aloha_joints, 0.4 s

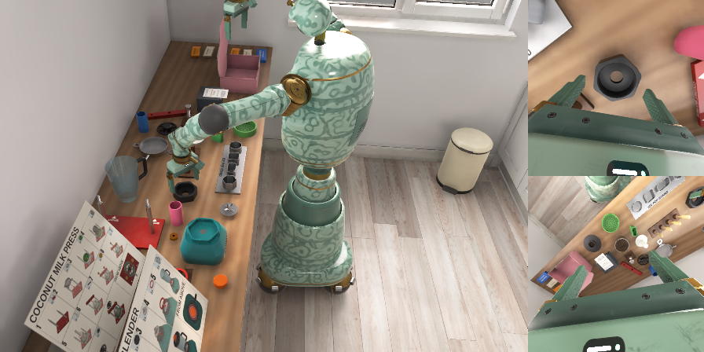R joints 139 8 -98 77 -90 121 -152, 411 1 491, 0 0 -100, 0 100 0, 110. L joints -47 110 12 106 104 -53 25, 366 463 63, 1 0 -100, 29 96 0, 103. Torso joints 349. Base. Camera -495 1497 1285, 34 -67 -66, -88 -48 4
[-0.826, 1.919, 0.216, 1.855, 1.814, -0.921, 0.435, 0.94, 2.430, 0.140, -1.702, 1.353, -1.574, 2.120, -2.655, 1.00, 0.349, 0.000, 0.000, 0.000]

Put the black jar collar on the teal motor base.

[-0.991, 1.977, 0.275, 1.790, 1.788, -0.802, 0.411, 0.94, 2.430, 0.140, -1.702, 1.353, -1.574, 2.120, -2.654, 1.00, 0.349, 0.000, 0.000, 0.000]
